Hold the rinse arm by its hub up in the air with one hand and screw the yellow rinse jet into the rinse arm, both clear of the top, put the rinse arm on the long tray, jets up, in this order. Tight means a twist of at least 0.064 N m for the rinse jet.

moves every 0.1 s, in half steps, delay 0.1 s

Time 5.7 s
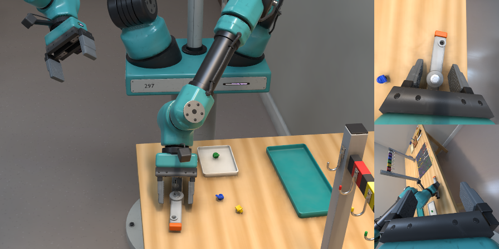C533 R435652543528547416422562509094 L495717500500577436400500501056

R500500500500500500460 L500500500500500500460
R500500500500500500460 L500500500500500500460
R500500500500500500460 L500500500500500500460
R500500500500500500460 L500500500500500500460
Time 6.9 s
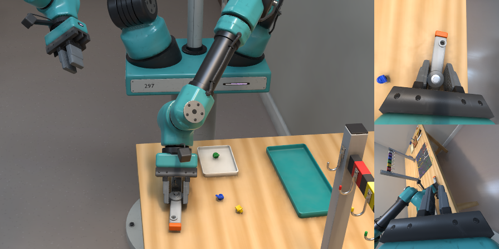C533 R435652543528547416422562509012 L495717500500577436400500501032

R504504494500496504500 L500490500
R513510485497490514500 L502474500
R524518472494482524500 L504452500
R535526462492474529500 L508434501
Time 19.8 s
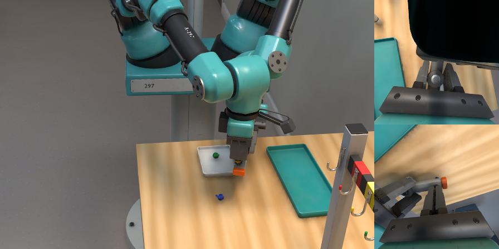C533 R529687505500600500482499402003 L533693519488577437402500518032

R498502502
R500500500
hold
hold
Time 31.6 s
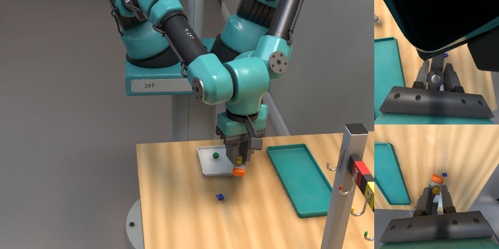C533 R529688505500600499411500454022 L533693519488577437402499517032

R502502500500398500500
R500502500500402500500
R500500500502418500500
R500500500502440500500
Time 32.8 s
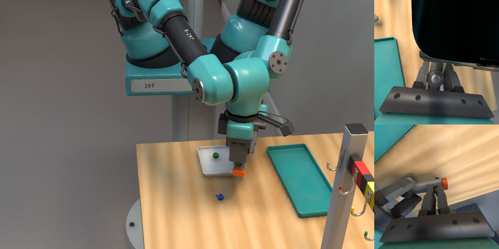C533 R529688505500600500477500403004 L533693519488577437402499517032

R500500500498602500500
R500500500498604500500
R500500500500604500500 L500498500500500500500
R500500500500604500500 L500500500
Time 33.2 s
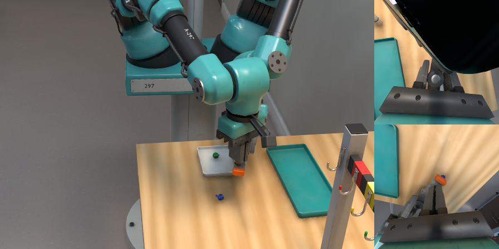C533 R529688505500600500417500444003 L533693519488577437402500517032

R500500500498604500500
R500500500498602500500
R500500500500602500500
R500502500500604500500
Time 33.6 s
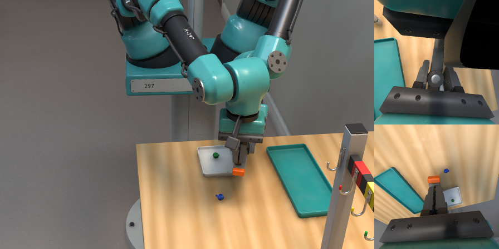C533 R529688505500600500402500518003 L533693519488577437402500518032

R500502500498604500500
R498500500498606502500
R498500500500606502500
R500500500500604500500
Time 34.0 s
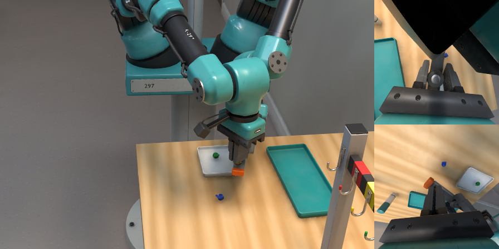C533 R529688505500600500444500583003 L533693519488577437402499518032

R500500500500596500500
R498500500500582502500
R498500500500560502500
R498500500500532500500
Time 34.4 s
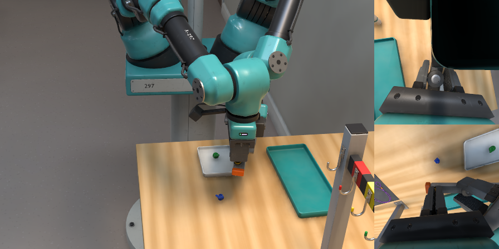C533 R529688505500600500507500600003 L533693519488577437402499518032

hold
hold
R500500500500494500519
R500500500500484500500
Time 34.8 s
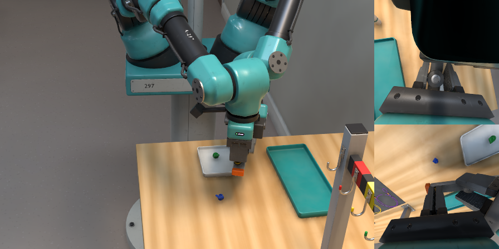C533 R529688505500600500515500599003 L533693519488577437402499518032

R500500500500450500500
R500500500500416500500
R500500500500398500500
R500500500500396500500
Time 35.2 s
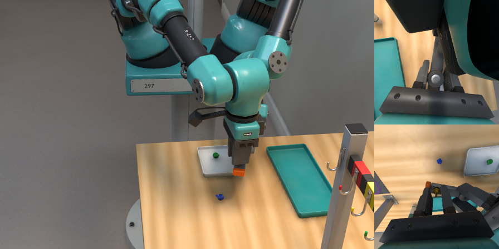C533 R529688505500600500471500596022 L533693519488577437402499517032

R500500500500396500500
R500500500500396500500
R500500500500396500500
R500500500500396500500
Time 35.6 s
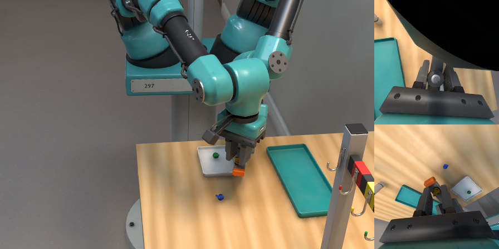C533 R529688505500600500411500546022 L533693519488577437402499517032

R500500500500398500500
R500500500500398500500
R500500500500396498500
R500500500500396498500
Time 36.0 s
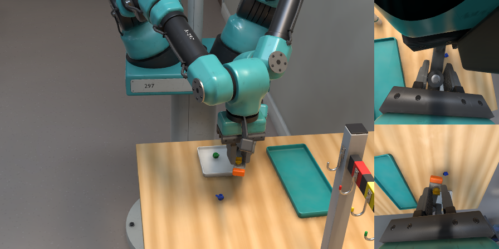C533 R529688505500600500404500471022 L533693519488577437402499517032

R500500500500396500500
R500500500500396500500
R500500500500402500500
R500500500500418500500
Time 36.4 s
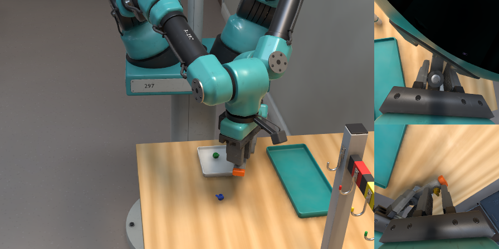C533 R529688505500600500452500412022 L533693519488577437402499517032

R502500500500440500500
R500502500500470500500
hold
hold
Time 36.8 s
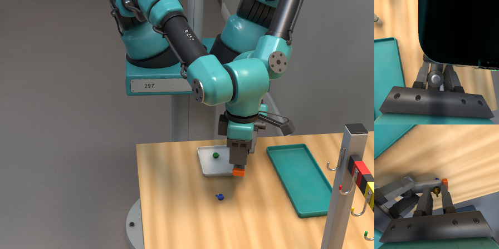C533 R529688505500600500486500401022 L533693519488577437402499517032

R500498500500500500500
hold
hold
R500500500500504500478
R500500500500514500500
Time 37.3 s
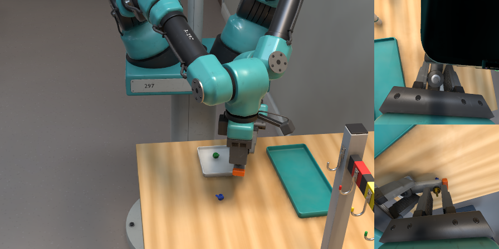C533 R529688505500600500486500401022 L533693519488577437402499517032

R500502500500548500500
R500502500500584500500
R500500500500600500500
R500500500500604500500
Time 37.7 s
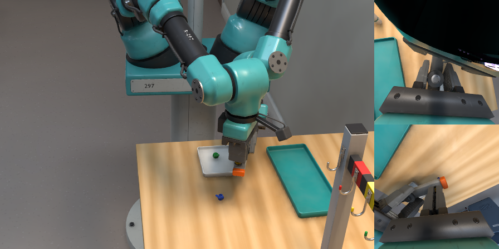C533 R529688505500600500453500412003 L533693519489577437402500517032

R500500500500604500500
R500500500500604500500
R500500500500604500500
R500500500500604500500
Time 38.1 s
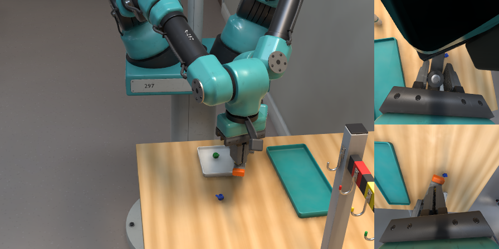C533 R529688505500600500404500471003 L533693519488577437402500518032

R500500500500604500500
R500502500498602500500
R500502500498604500500
R500500500500602500500
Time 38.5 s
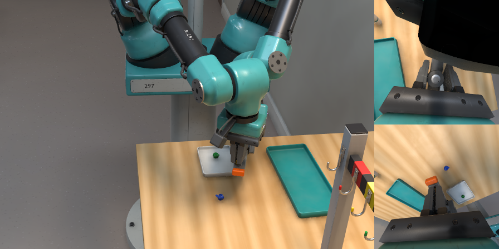C533 R529688505500600500412500547003 L533693519488577437402500518032

R500500500500604500500
R500500500500606500500
R498500500500596500500
R498502500500582500500
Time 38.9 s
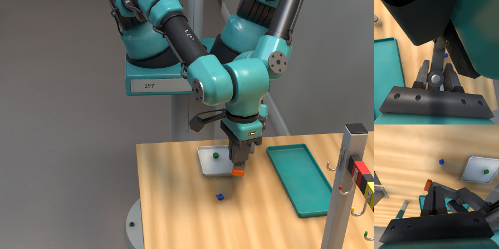C533 R529688505500600500470501595003 L533693519488577437402500518032

R498500500500562500500
R500500500500530500500
R500500500500508500500
hold
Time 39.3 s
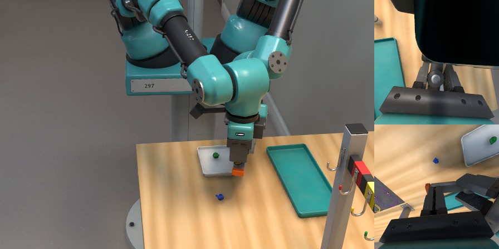C533 R529688505500600500514500599003 L533693519488577437402500518032

hold
R498500500500496500519
R498500500500486500500
R500500500500450500500
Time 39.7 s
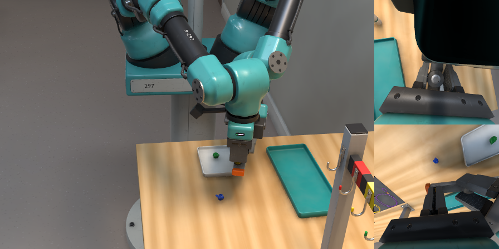C533 R529688505500600500513500599008 L533693519488577437402500518032

R502500500500414500500
R500500500500400500500
R500500500500396500500
R500500500500396500500
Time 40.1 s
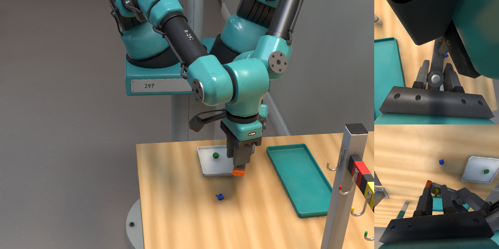C533 R529688505500600500453500588022 L533693519488577437402499517032

R500500502500396500500
R500500500500396500500
R500500500500396500500
R500500500500398500500
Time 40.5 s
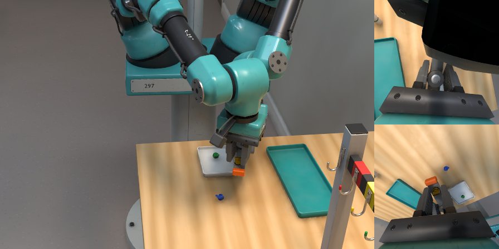C533 R529688505500600500404500529022 L533693519488577437402499517032

R500500500500396500500
R500500500500396500500
R500500500500396500500
R500500500500398500500
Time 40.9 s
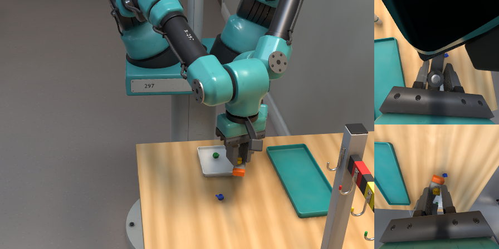C533 R529688505500600500412500453022 L533693519488577437402499517032

R500500500500396500500
R500500500500400500500
R500500500500418500500
R500500500500440500500
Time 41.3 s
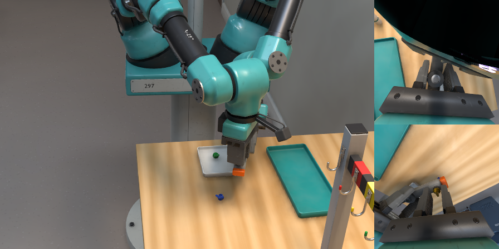C533 R529688505500600500466500406022 L533693519488577437402499517032

R500500500500470500500
hold
hold
R500500500500504500478
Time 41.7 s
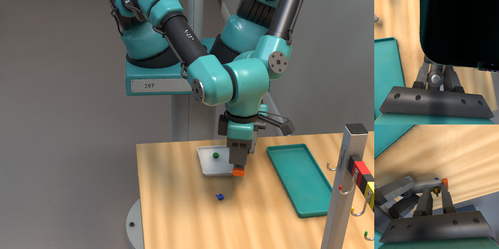C533 R529688505500600500486500401022 L533693519488577437402499517032

R500500500500514500500
R500500500500548500500
R500500500500584500500
R500500500500602500500
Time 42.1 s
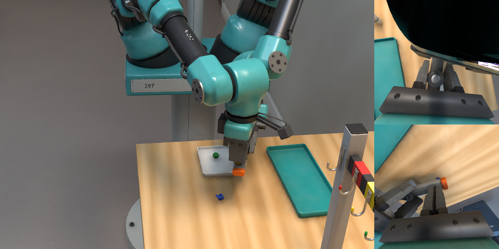C533 R529688505500600500453500412003 L533693519488577437402500517032

R500500500500604500500
R500500500500602500500
R500500500500604498500
R500500500498604498500
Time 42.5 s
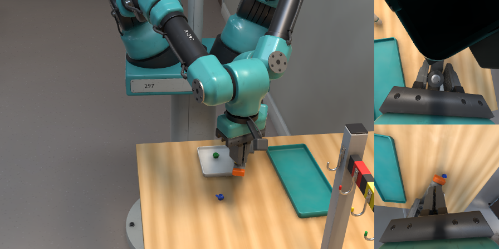C533 R529688505500600500408500461003 L533693519489577437402500518032

R500500500498604500500
R500502500500602500500
R500502500500604500500
R500500500498604500500
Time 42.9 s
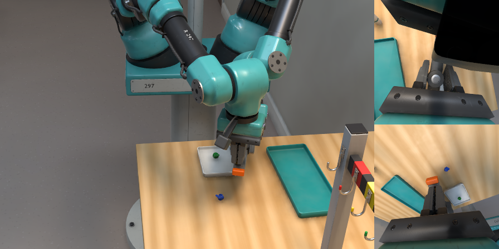C533 R529689505501600500407501537003 L533693519488577437402500518032

R500500500498604500500
R498500500500604500500
R498502500500602500500
R500502500500598500500
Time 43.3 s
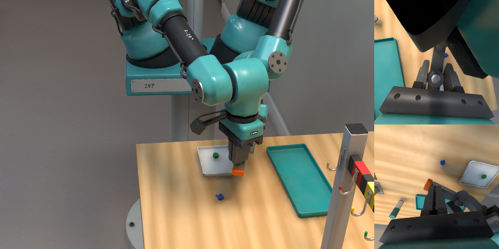C533 R529689505501600499460501592003 L533693519488577437402500518032

R500500500500584500500
R500500500500560500500
R498500500500530500500
hold
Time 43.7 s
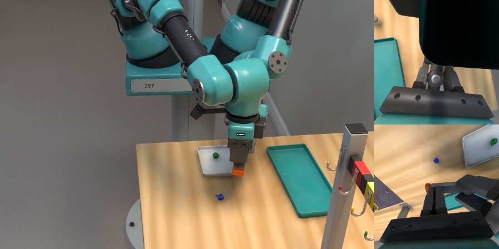C533 R529689505500600499513501599003 L533693519488577437402500518032

hold
R500500500500496500519
R500500500500486500500
R500500500500450502500
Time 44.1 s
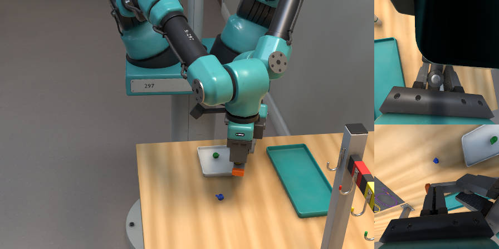C533 R529689505500600499512501599008 L533693519488577437402500518032

R500500500500414502500
R500500500500400500500
R500500500500398500500
R500500500500396500500
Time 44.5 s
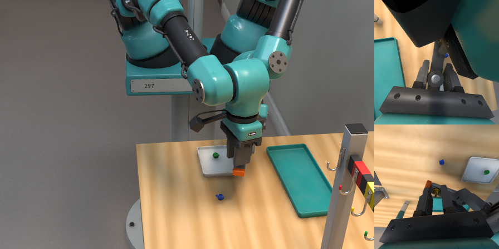C533 R529689505500600499453501588022 L533693519488577437402499517032

R500500500500396500500
R500500500500396500500
R500500500500396502500
R500500500500396502500
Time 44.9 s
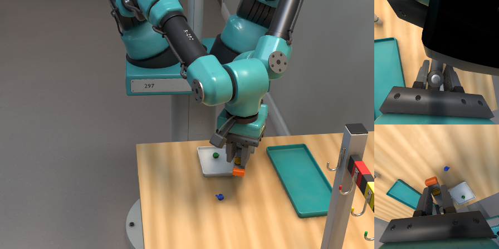C533 R529689505500600499404501529022 L533693519488577437402499517032

R500500500500396500500
R500500500500396500500
R500500500500398500500
R500500500500396500500
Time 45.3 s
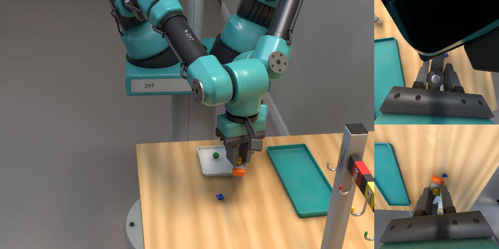C533 R529689505500600499412500453022 L533693519488577437402499517032

R500500500500396500500
R500500500500404500500
R500500500500418500500
R500500500500440500500
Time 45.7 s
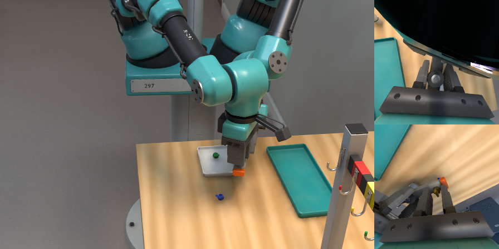C533 R529689505501600499473499404022 L533693519488577437402499517032

R500500500500470500500
hold
hold
R500500500500504500478
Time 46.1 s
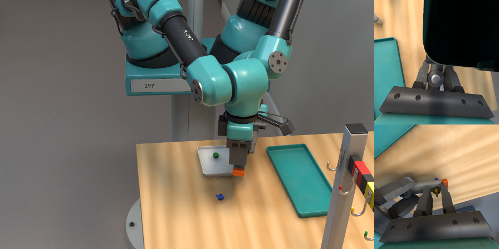C533 R529689505501600499486499401022 L533693519488577437402499517032

R500500500500514500500
R500500500500550500500
R500500500500584500500
R500500500500600500500
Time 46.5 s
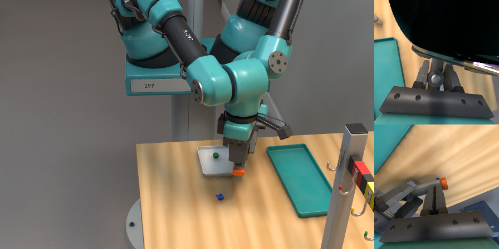C533 R529689505501600499461499408003 L533693519488577437402500517032

R500500500502604500500
R500500500502604498500
R500500500500604498500
R500500500500602500500
